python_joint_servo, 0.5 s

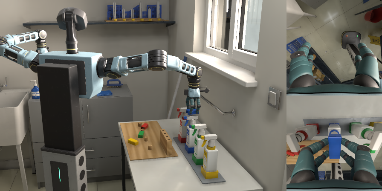R joints 51 116 -75 92 -74 70 -52, 248 -639 264, -1 0 -100, -89 -46 1, 23, tips 19 -18 130, 19 21 131, -19 21 131, -19 -18 131. L joints 29 111 -13 117 114 -96 111, 341 409 436, 0 0 -100, 0 -100 0, 112, tips 19 66 131, 19 -66 131, -19 -66 131, -19 66 131. Torso joints 830. Base. Camera -1424 -888 840, 91 30 -28, 31 -95 0
right.servo_j([0.897, 2.029, -1.313, 1.611, -1.290, 1.220, -0.905])
right.gripper.move(0.023)
right.move_thumb(0.019, -0.018, 0.130)
right.move_index(0.019, 0.021, 0.131)
right.move_middle(-0.019, 0.021, 0.131)
right.move_ring(-0.019, -0.018, 0.131)
left.servo_j([0.502, 1.937, -0.229, 2.049, 1.995, -1.678, 1.938])
left.gripper.move(0.112)
left.move_thumb(0.019, 0.066, 0.131)
left.move_index(0.019, -0.066, 0.131)
left.move_middle(-0.019, -0.066, 0.131)
left.move_ring(-0.019, 0.066, 0.131)
torso.move(0.830)
base.move(0.000, 0.000, 0.000)

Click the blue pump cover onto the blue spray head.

right.servo_j([0.894, 2.027, -1.324, 1.615, -1.298, 1.199, -0.899])
right.gripper.move(0.008)
right.move_thumb(0.018, 0.014, 0.112)
right.move_index(0.019, -0.027, 0.094)
right.move_middle(-0.019, -0.026, 0.095)
right.move_ring(-0.019, 0.027, 0.097)
